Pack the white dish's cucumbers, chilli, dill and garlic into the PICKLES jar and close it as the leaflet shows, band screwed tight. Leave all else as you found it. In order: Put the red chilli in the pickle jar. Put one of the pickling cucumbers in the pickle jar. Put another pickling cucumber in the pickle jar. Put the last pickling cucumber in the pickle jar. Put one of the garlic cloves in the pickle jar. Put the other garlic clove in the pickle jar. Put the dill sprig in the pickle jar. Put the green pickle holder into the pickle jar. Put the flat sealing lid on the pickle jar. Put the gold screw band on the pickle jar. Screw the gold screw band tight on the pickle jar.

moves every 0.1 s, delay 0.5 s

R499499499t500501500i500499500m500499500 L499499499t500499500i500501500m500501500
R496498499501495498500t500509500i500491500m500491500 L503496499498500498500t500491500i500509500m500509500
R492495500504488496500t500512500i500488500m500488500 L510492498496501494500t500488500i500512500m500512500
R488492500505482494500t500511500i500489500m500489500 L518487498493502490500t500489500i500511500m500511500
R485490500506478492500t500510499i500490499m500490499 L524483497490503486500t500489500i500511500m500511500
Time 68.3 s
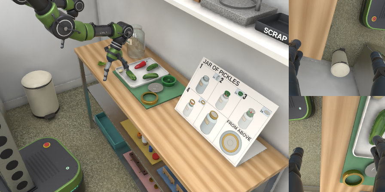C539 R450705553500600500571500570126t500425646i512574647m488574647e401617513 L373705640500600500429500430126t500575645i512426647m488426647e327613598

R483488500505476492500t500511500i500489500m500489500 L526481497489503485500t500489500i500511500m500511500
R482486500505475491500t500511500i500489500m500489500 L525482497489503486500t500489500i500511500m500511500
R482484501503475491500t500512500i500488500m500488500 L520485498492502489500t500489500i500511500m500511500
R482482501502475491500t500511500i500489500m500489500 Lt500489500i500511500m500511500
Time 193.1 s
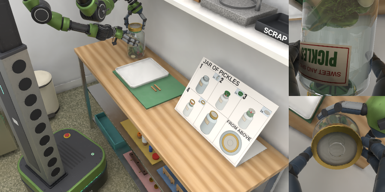C539 R474679644499600501407498538083t500449645i512549647m488549647e427623569 L473700644590541515483500599113t500565646i512435647m488435647e353636594

Rt500497500i500504500m500504500
Rm500502500
Rm500501500
R499499499500497500500
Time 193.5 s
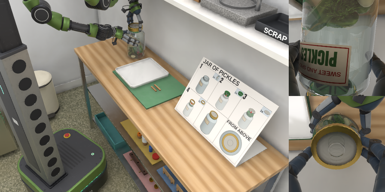C539 R474679644500600501443499582085t500448645i512549646m488550647e432613578 L473700644590541515483500599113t500565646i512435647m488435647e353636594

R499499499500479500500t500500501
R499499499500458500500
R498499498500441500500t500501500m500501500
R499499498500432500500t500501500
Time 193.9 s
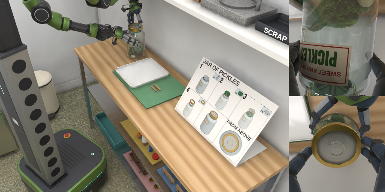C539 R474679644500600500449500586092t500444645i512554646m488554647e433612579 L473700644590541515483500599113t500565646i512435647m488435647e353636594

R499499498500429499500
R500499498500429499500
R500499498500429499500
R500499498501429499500t500504500i500495500m500496500
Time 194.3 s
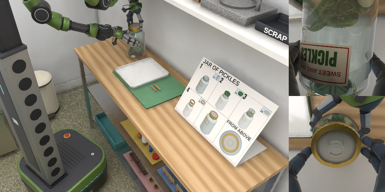C539 R474679644500600500435499576093t500443645i512554646m488554647e431615577 L473700644590541515483500599113t500564646i512435647m488434647e353636594

R500499498501428499500t500505500m500495500
R500498498502432499500t500505500i500495500
R500499499502450499500t500501500i500499500m500495500
R500500499502475499500t500512500i500491500m500492500
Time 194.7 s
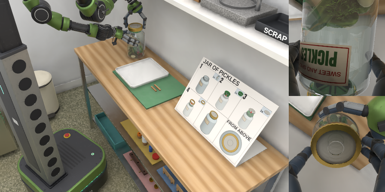C539 R474679644499600500401499512093t500444645i512554646m488554647e426625565 L473700644590541515483500599113t500565646i512435647m488435647e353636594

R500500499501509499500t500524499i500482500m500483500
R500500499500538500500t500532496i500474498m500477498
R500500499500558500500t500528497i500477499m500479499
R500500499500568499500t500526498
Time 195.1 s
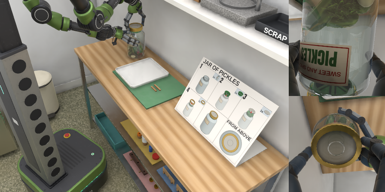C539 R474679644499600499421498439087t500447645i512551646m488551647e425632555 L473700644590541515483500599113t500565646i512435647m488435647e353636594

R500500500500571499500t500522498i500481499m500482499
R499499499499572499500t500520499i500483500m500484500
R499499500499572499500t500518500m500486500
R499499500499572499500t500517500i500484500m500487500
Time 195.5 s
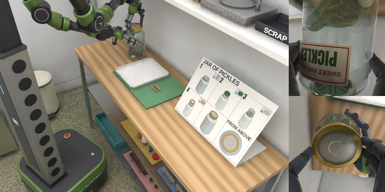C539 R474679644499600500426499433083t500450645i512550646m488549647e425632554 L473700644590541515483500599113t500564646i512435647m488434647e353636594

R499499500499572499500i500485500
R500499499499568499500t500513500i500489500m500491500
R500498499499550500500t500505500i500497500m500497500
R500498499499530500500t500499500i500501500m500501500
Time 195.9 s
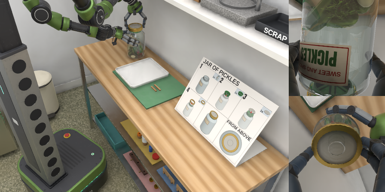C539 R474679644499600501400499500083t500449645i512550646m488549647e425627563 L473700644590541515483500599113t500564646i512435647m488434647e353636594

R499498499t500498500i500502500m500502500
Rt500497500i500503500m500504500
Rt500497500i500504500m500504500
Ri500503500
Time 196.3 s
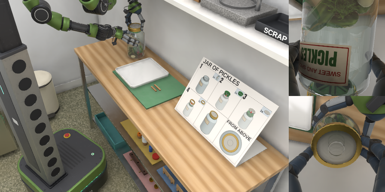C539 R474679644500600501429499570083t500449645i512550646m488549647e430616575 L473700644590541515483500599113t500564646i512435647m488434647e353636594

Li500530503m500531503
R499499499500496500500
R499499499500478500500
R499500499500457500500
